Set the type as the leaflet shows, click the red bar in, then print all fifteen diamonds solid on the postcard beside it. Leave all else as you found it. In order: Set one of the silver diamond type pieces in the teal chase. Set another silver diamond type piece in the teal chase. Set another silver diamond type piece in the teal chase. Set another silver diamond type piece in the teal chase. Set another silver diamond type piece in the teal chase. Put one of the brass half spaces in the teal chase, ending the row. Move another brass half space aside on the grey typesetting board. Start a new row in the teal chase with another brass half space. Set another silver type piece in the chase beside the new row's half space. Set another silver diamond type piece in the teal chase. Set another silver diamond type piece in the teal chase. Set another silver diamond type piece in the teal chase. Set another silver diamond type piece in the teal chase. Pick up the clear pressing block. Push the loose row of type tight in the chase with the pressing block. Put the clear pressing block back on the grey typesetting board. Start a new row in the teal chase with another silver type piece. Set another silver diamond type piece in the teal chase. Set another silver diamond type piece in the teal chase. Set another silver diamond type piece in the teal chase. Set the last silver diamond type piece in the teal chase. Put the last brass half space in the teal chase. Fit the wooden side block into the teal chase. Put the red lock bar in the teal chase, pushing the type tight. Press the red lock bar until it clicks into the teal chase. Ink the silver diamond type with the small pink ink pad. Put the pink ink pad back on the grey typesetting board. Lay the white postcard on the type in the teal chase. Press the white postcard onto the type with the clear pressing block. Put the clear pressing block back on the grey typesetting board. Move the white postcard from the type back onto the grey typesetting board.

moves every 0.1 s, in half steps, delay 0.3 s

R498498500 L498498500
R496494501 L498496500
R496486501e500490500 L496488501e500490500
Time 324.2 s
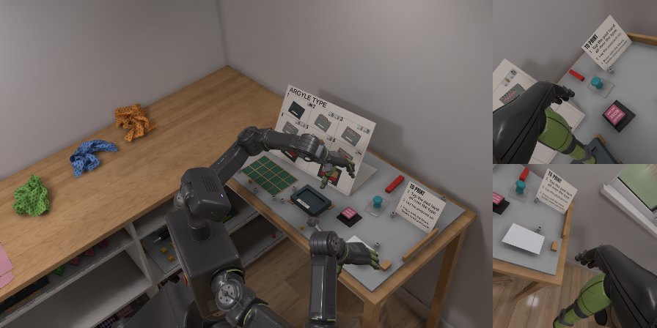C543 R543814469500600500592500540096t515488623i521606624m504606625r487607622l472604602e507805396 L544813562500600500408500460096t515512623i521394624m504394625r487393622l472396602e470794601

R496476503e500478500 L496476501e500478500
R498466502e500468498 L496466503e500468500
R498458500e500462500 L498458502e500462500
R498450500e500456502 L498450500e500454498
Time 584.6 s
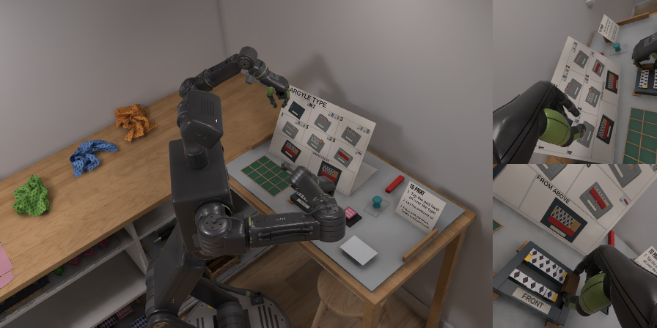C543 R528842566500600499576500565018t515524624i515569625m507545563r490543556l478541551e526772478 L498779633500600500401500511005t515468625i516438625m507456574r490460566l479462559e414771656

R498506498
R498508498
R500506498
hold
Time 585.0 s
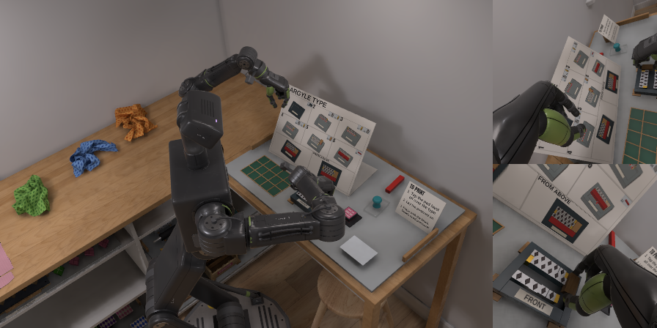C543 R528843567500600499576500565018t515524624i515569625m507545563r490543556l478541551e526773479 L498779633500600500401500511005t515468625i516438625m507456574r490460566l479462559e414771656

hold
Rt501517496i503484496
Rt500506499i501495499
Rt500499500i500501500
R497500496500498500500t500497500i500503500
Rt500496500i500505500
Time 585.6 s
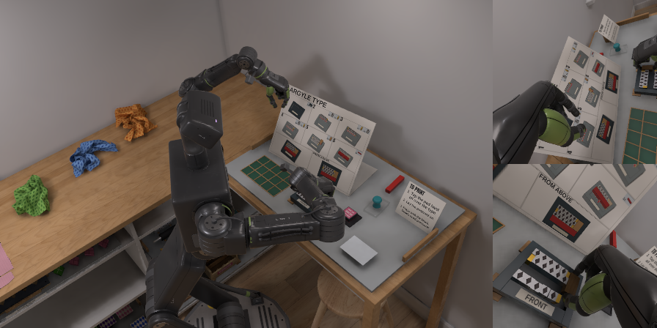C543 R528844567500600499576500565018t515523624i515569625m507545563r490543556l478541551e526773479 L498779633500600500401500511005t515468625i516438625m507456574r490460566l479462559e414771656

Rt500497500
hold
Ri499503500
R500496498i499503500
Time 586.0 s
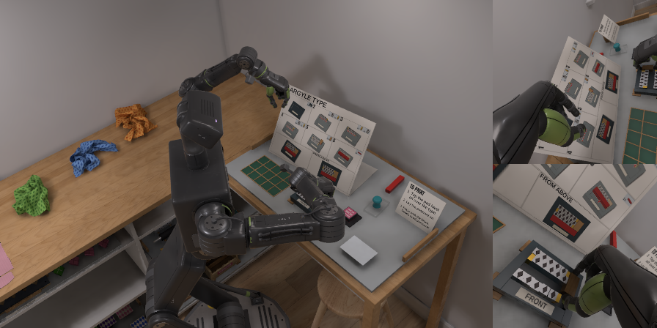C543 R528844567500600499575500566023t515520624i515571625m507545563r490543556l478541551e526773479 L498779633500600500401500511005t515468625i516438625m507456574r490460566l479462559e414771656

R500488498
R497478496i500502500m500500501r500499501l500500501
R484480489i501500500m500499505r500498504l500499503
R472490481m500498507
R467498476502500500500m500498508r500499507l501498506
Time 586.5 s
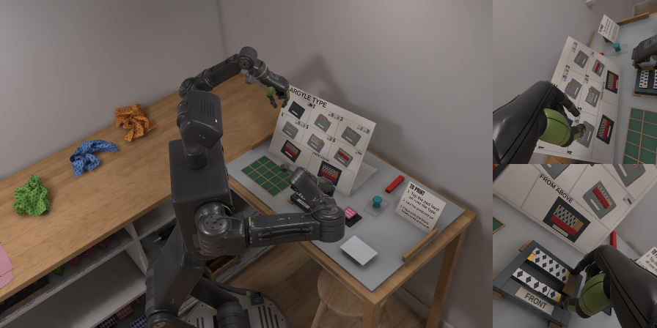C543 R528843567500600499575500566027t515518624i514575625m507545563r490543556l478541551e526773479 L498779633500600500401500511005t515468625i516438625m507456574r490460566l479462559e414771656

R469500475m500500506r500499505l500500504
R479502484m500500504r500499504l500500503
R493502493r500500502l500500502
R498502498r500500502
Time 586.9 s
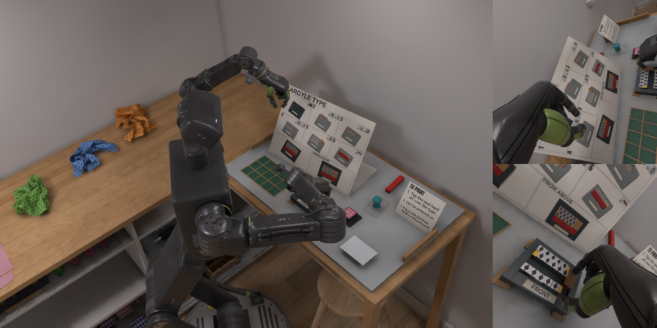C543 R522841563500600500575500566026t515518624i515575625m507543571r490541562l479539556e526772475 L498779633500600500401500511005t515468625i516438625m507456574r490460566l479462559e414771656

Rm500500501
Rl501500501
hold
hold
